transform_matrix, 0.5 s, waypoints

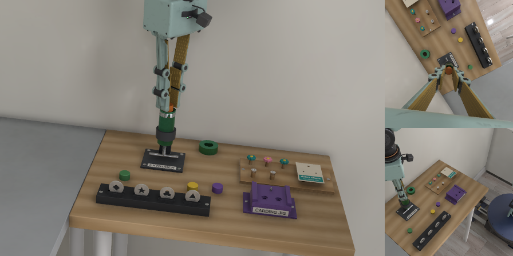R 731 -460 170, -1 1 -100, 60 80 0, 23. Camera 642 822 734, 2 -90 -44, -99 -7 10
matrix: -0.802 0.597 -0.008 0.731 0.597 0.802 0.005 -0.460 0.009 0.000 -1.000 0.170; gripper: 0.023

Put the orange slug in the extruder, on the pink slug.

matrix: -0.802 0.597 0.000 0.731 0.597 0.802 0.001 -0.460 0.001 0.000 -1.000 0.167; gripper: 0.038
